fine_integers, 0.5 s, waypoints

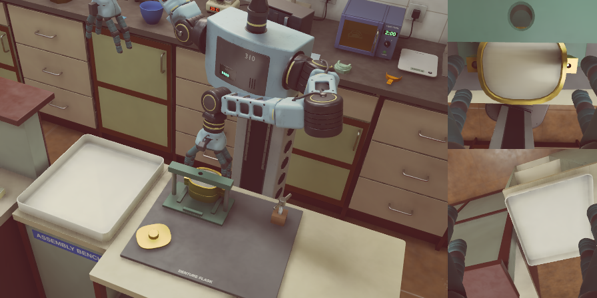R 367 -311 377, 0 0 -100, 0 100 0, 112, tips 19 -66 131, 19 66 131, -19 66 131, -19 -66 131. L 381 89 105, 22 7 -97, 28 -96 -1, 103, tips 19 60 131, 19 -60 131, -19 -60 131, -19 59 132. Base. Camera 1216 701 1036, -64 -43 -63, -60 80 7
36696,-31073,37696,-10,-31391,-23,11170,1858,-6585,13116,1857,6570,13121,-1857,6570,13121,-1857,-6570,13121,38129,8870,10473,-30522,-4392,-3518,10342,1894,5993,13123,1857,-5969,13140,-1857,-5973,13148,-1857,5937,13168,0,0,0

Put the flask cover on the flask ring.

36652,-31118,37704,-9,-31406,-18,11170,1858,-6583,13116,1857,6567,13122,-1857,6567,13122,-1857,-6567,13122,43664,8210,16731,-29951,-7718,-2319,10395,1889,6067,13119,1857,-6097,13136,-1857,-6112,13144,-1857,6071,13164,-18,25,3
